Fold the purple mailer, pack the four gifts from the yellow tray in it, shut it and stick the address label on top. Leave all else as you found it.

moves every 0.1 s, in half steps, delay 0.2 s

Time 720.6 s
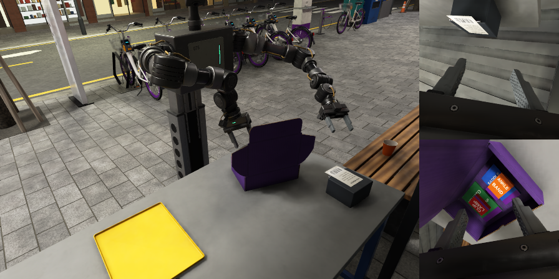C530 R529643486534592483412538529068e464554461 L634640499507544411600501509069e624590622

hold
B501500495
B502500481
R498500499 L497500497 B504500464
B505500455
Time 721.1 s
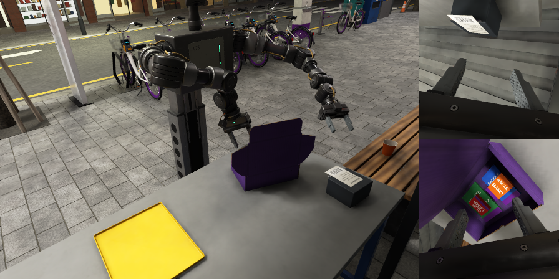C530 R527643485534592482413538530068e461554461 L632640496506544410600501507069e624590618

B505500460
B503500477
hold
L508498509
hold
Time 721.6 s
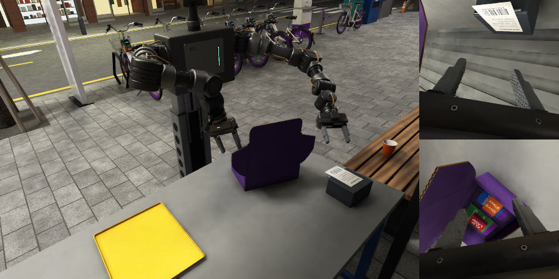C530 R514643478532592479417538540068e446554461 L620640477496544410600501496069e626590600

R500500500 L500500500
hold
hold
hold
hold
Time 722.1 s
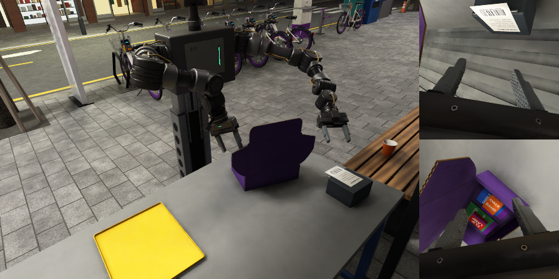C530 R515643478532592479416538540068e447554461 L620640478496544410600501496069e626590601

R502474501506518484500 L483500496
R497450497513538469500 L464500490
R491438489516550459500 L449498486
R484444481516552459500 L452496486498500499500
R479458469516552459500 L469498490
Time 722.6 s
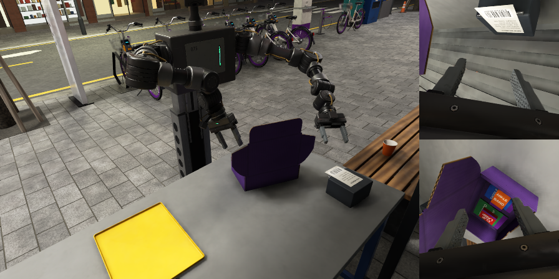C530 R514635477544587476437549561068e439553460 L614640476496544410600501496069e625591599

R474470457518552457500
R468482452518552457500 L500500500
R464488449518552457500e395544503
R463494448516552459500e404546511
R464500449516552459500e409554515
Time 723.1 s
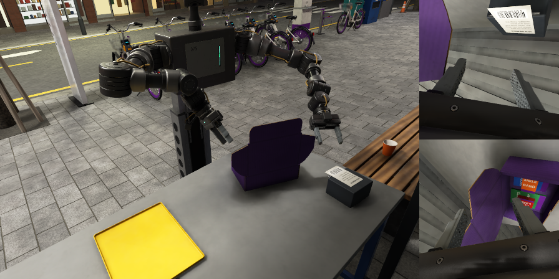C530 R508629468558574466483553583068e415559460 L612640476496544410600501496069e625592598

R467508449518552457500e410566523
R469516450516552456500
R469522453515552458500
R469530456516552459500
R479536456516552459500
